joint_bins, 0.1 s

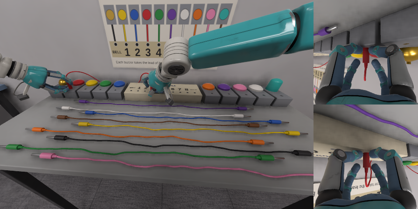R joints 72 21 -83 76 34 -48 22, 594 16 60, 62 30 -72, 16 85 50, 29, tips 0 -17 121, 18 0 122, 0 26 122, -25 0 122. L joints 51 63 -67 62 134 -33 -108, 622 403 60, 57 -49 -66, 8 84 -54, 29, tips 0 16 121, 17 0 122, 0 -26 122, -26 0 122. Torso joints 429. Base. Head 0 35. Camera 165 0 279, 82 0 -57, 0 -100 0

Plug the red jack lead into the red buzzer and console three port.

128 128 128 128 128 128 128 77 128 128 128 128 128 128 128 125 128 130 128 128 128 128 128 128 128 128 128 73 128 130 128 130 128 129 128 130 128 131 128 128 128 128 128 128 128 128
